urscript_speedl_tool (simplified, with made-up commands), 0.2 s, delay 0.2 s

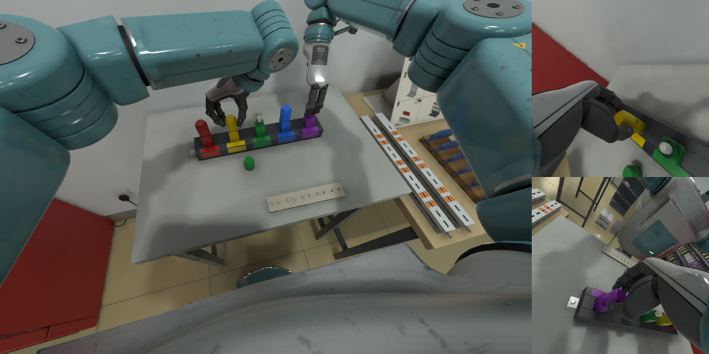R 126 325 410, 0 100 -1, -11 -1 -99, 21, tips 14 26 124, 24 62 125, 6 62 125. L -90 327 355, 0 100 0, 98 0 -20, 26, tips 15 -26 124, 24 -67 126, 6 -68 125. Base. Camera 423, 0 87 50, 100 0 0

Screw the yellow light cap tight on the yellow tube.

right: speedl(in_tool([0.000, 0.000, 0.000, 0.00, 0.02, 0.09]), a=5)
right: rq_move(240)
right: set_thumb([0.000, 0.000, 0.000])
right: set_index([0.000, 0.000, 0.000])
right: set_middle([0.000, 0.000, 0.000])
left: speedl(in_tool([0.001, 0.000, -0.002, 0.00, 0.00, 0.09]), a=5)
left: rq_move(233)
left: set_thumb([0.005, -0.055, -0.016])
left: set_index([-0.002, 0.034, -0.009])
left: set_middle([0.000, 0.010, -0.013])
set_base([0.000, 0.000, 0.00])
